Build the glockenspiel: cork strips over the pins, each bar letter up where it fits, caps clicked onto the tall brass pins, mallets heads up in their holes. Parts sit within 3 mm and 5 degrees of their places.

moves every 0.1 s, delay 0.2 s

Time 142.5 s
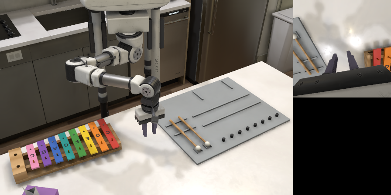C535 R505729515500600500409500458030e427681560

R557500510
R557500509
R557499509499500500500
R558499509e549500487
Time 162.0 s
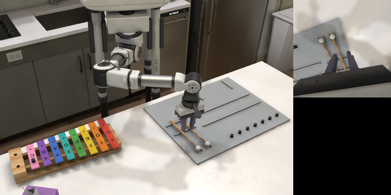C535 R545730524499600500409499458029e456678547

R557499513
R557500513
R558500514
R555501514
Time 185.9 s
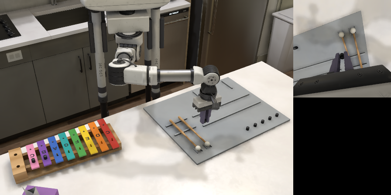C535 R559729533500600499409500458013e472675545

R441500490
R442500490
R442500490e452506519
R441500490501500500500
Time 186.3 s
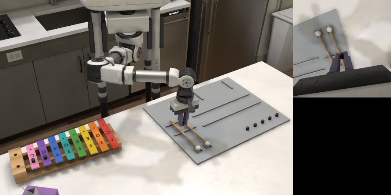C535 R535729529500600499409500458013e450675550

R441500490
R441500490
R442500490
R442500490
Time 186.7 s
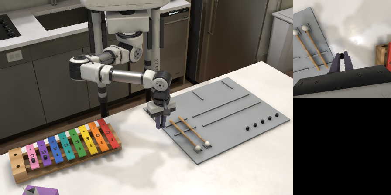C535 R511729525501600500409501458013e430677559

R442500490
R443500490
R446500491
R451501492e480506523
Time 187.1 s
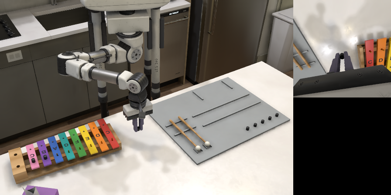C535 R488729521501600500409501458013e415679571

R458502493e484507519
R465504494501500501500e488508514
R476509496e492508509
R485514497e494506507
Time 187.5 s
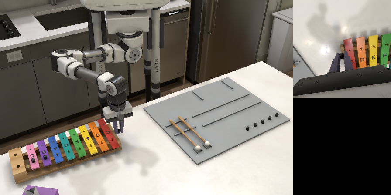C535 R469730518501600499409500458013e406681581

R493514499e496504505
R497509500e498504502
R500505500
hold
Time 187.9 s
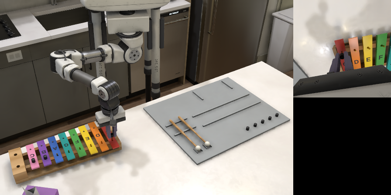C535 R463735517500600500409500458013e403683584

hold
R500499500
hold
hold
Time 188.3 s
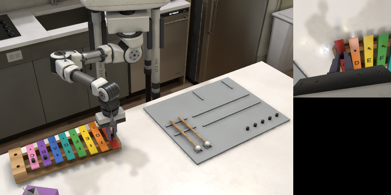C535 R463735517500600500409500458013e403684584

hold
R500502501
R500504501
R500506501
R500506500
R500506500
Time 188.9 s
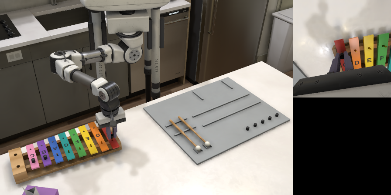C535 R463736517500600500409500458013e403685584

R500506500
R500506500
R500506500
R500506500
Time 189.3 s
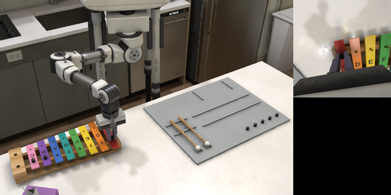C535 R463738517500600500409500458013e403686584

R500507500
R500510500
R500512500
R500500499500500500500
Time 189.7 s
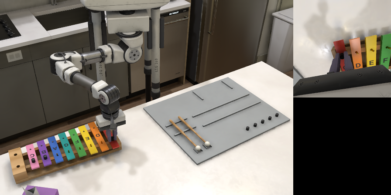C535 R463739517500600500409500458013e403686584

hold
hold
R500499500
hold
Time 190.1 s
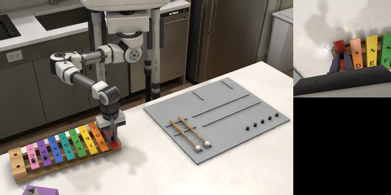C535 R463740517500600500409500458013e403686584

hold
R500499500500500500511
hold
hold
hold
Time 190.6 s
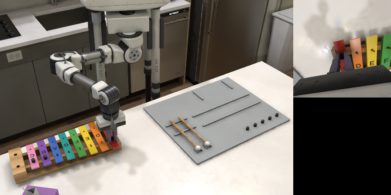C535 R463740517500600500409500458013e403687584

R500499501
R501493501
R503484501
R513476502
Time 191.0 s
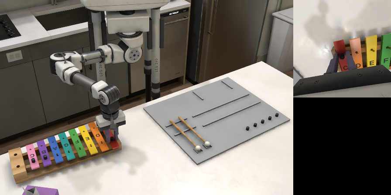C535 R463740517500600500409500458024e403686584

R525474504500500500503
R540481507
R550491510
R556498511
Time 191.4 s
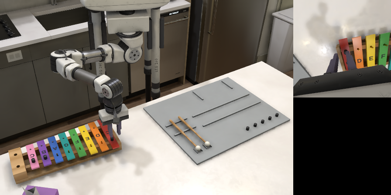C535 R468731518500600500409500458024e405682582

R556500511
R556500511
R556500511500500499503
R557500511
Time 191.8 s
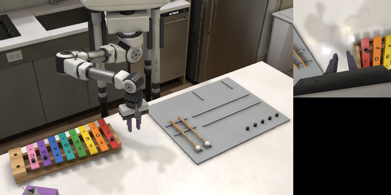C535 R489729522500600500409500458027e414678572

R556500511
R556500511499500500500e541499473
R556500510e543498475
R557500511e546497477
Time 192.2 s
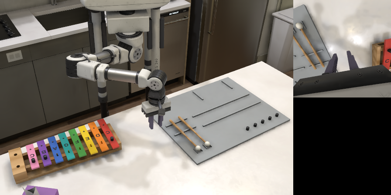C535 R512729527500600500409500458030e428676560

R556500511
R556500511
R556500510
R556500511
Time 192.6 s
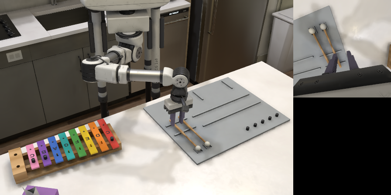C535 R534729531500600500409500458030e447675551

R556499511
R556499511
R556500511
R556500511
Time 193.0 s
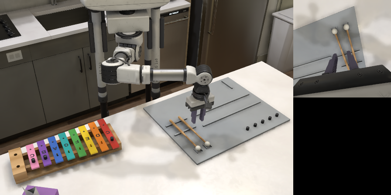C535 R557729536500600500409500458030e468674546

R556499511
R556500511499500499500
R556500512
R556500511
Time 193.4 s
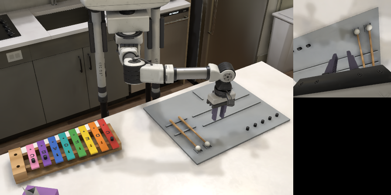C535 R580729540500600501409500458030e490674546

R554500511
R549504510
R542511508
R529520505
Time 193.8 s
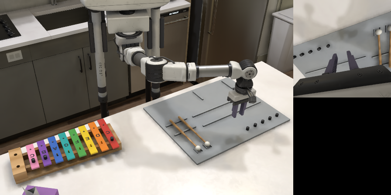C535 R602729545500600500409500458030e512675552

R517526503
R507526500
R502522500
R500515499
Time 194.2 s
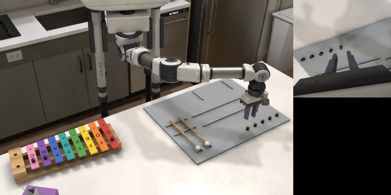C535 R615736547500600500409500458030e525680557

R499510500
R500505500
R500502500
hold
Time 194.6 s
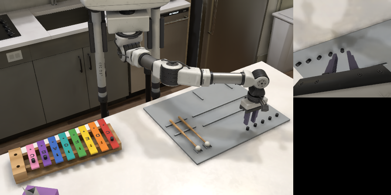C535 R615743547500600500409500458030e526683557

hold
R500506499500500500496
R500512499
R500517499
R500516500
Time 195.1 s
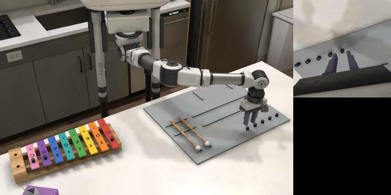C535 R615744547500600500409500458030e525684557

R500513500
R500509500
R500505500
R500504500
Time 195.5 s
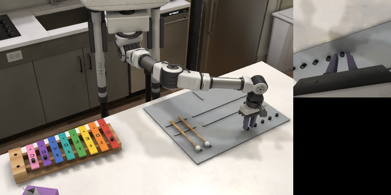C535 R615751547500600500409500458026e526687556

hold
hold
R500500500500500500474
hold
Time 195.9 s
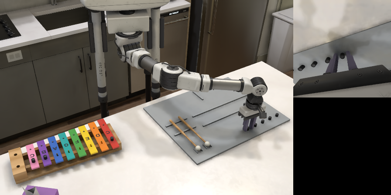C535 R615752547500600500409500458026e526688556

hold
hold
hold
hold
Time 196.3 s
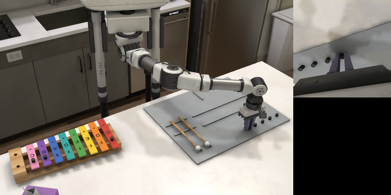C535 R615752547500600500409500458013e526688556

R500499500
R500492500
R500485500
R500481500
R500483500
R500487500
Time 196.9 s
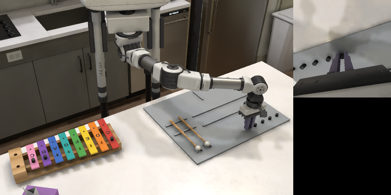C535 R615749547500600500409500458013e526686556

R500491500
R500495500
hold
hold
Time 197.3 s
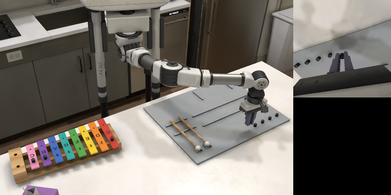C535 R615744547500600500409500458013e525683557

R499492500
R497482500
R489470498
R478467496
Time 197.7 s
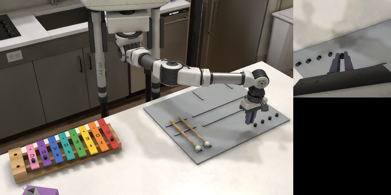C535 R615741547500600500409500458013e525683557

R463473492
R450485489e451490480
R443494487e444496479
R442499487
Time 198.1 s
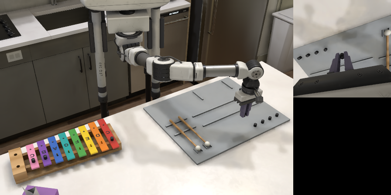C535 R604730545501600499409500458013e517676553

R442500488
R441501488
R441500488
R442501488501500501500
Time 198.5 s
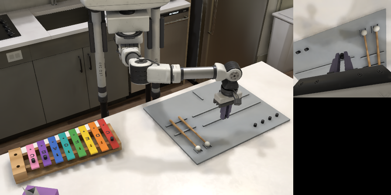C535 R581729540501600499409500458013e494674546

R442501488
R442501488
R442500487
R442500488e448504511
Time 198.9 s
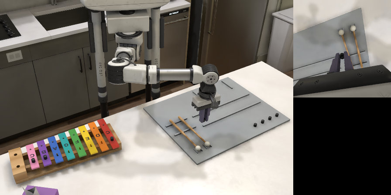C535 R558729535501600500409500458013e471673545

R443500488
R443501488
R442500487
R442500488
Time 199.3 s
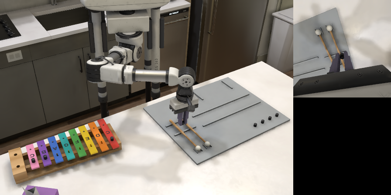C535 R535729530501600499409500458013e449674550

R442500488501500501500
R442501488
R442500488e462508526
R442500488
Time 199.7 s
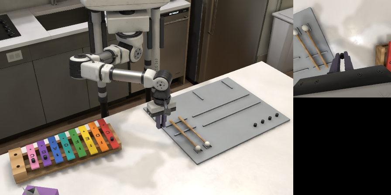C535 R511729525500600500409500458013e430675559

R442500488
R443500488
R443500488
R444500488500500500500
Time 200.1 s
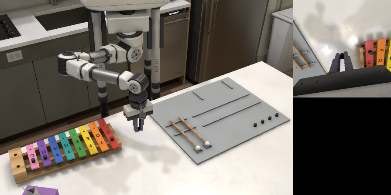C535 R488729520500600500409500458013e416678570

R447500489
R452500490
R459502492
R466504493
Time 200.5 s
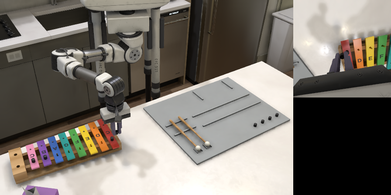C535 R466729516501600499409500458013e406680581

R477509495
R485513496
R493513498
R497510499
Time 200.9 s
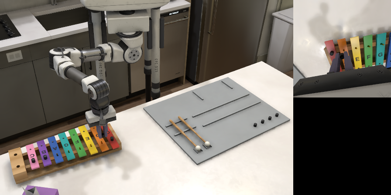C535 R454732513500600499409500458013e402682586

R500505500
hold
hold
hold
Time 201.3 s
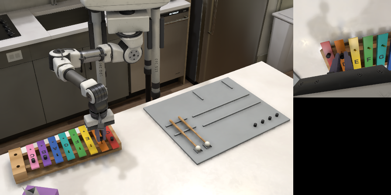C535 R453735513500600499409500458013e401684587

R501501500
R501503500
R501505501
R500506501
R500506500
R500506500
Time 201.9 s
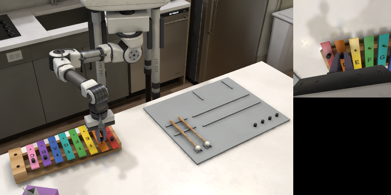C535 R453736513500600499409500458013e401684587

R500508500501500500500
R500508500
R500506500
R500507501
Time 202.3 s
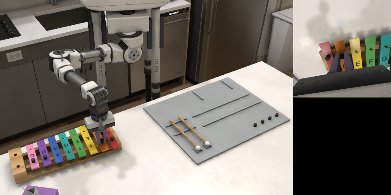C535 R453739513500600499409500458013e401685587

R500510501e499509500
R500512501
R500501499500500500500
R500500500
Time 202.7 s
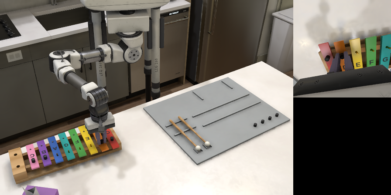C535 R453739513500600499409500458013e401686587

hold
R500499500500500500500
hold
hold
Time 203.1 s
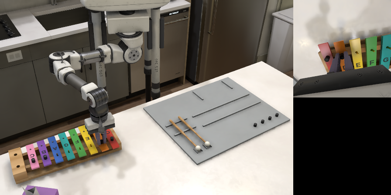C535 R453740513500600499409500458013e401687587

R501499500500500500511
hold
R501499501
hold
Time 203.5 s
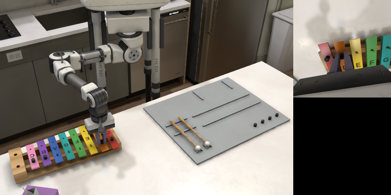C535 R453740513500600500409500458013e401687587

hold
R501493500
R503484500
R514476502
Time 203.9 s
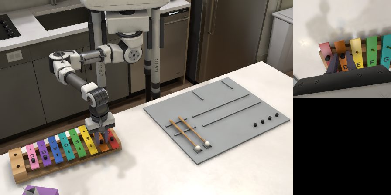C535 R453739513500600500409500458024e401687587

R528475505500500500503
R543481508
R552492511500500500504
R558498511
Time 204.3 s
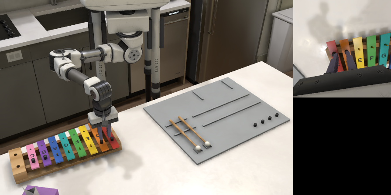C535 R458731514500600500409500458024e403682585

R559501512
R559500512
R559500512
R559500511500500500503
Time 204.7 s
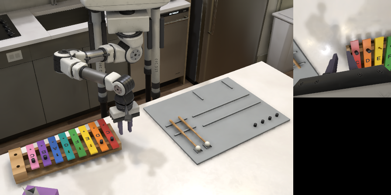C535 R480729518500600500409500458028e411679575

R559500511
R559500511
R559500512
R559500512
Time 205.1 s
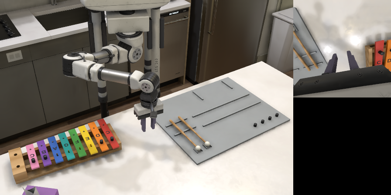C535 R504729523500600500409500458031e424676563

R559500511499500499500
R559500511
R559500512
R559500512
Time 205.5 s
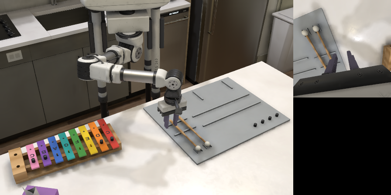C535 R528729528500600500409500458031e442674553

R559500512
R559500511
R559500512
R559499512
